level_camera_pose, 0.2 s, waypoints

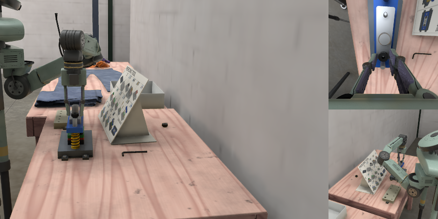R -306 340 1262, 0 100 0, 97 0 24, 31. Base. Camera 497, 1 25 97, 100 -4 0
R423585565500600500597500524031 B500500500

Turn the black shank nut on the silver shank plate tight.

R424585565500600500541500591031
